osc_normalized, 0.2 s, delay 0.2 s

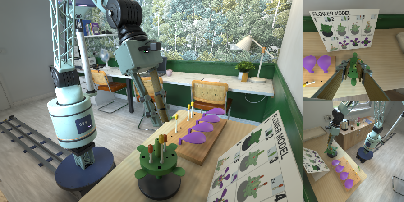R 902 -171 262, 41 -9 -91, -22 -97 -1, 28. Camera 1132 -547 493, -53 76 -37, 83 56 -4

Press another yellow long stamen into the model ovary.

[-0.096, 0.273, -0.022, 0.003, -0.004, 0.010, 0.69]
